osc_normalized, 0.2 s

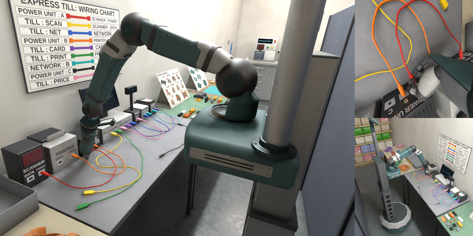R 656 -20 835, 48 -54 -69, -12 74 -67, 1, tips 18 34 107, 19 55 110, 6 45 62. Base. Camera -24 630 1343, 35 -87 -36, -92 -39 5

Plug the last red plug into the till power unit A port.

[0.026, -0.007, 0.005, 0.001, 0.001, -0.006, 1.00, 0.000, 0.000, 0.000, 0.000, 0.000, 0.000, 0.000, 0.000, 0.000, 0.000, 0.000, 0.000]
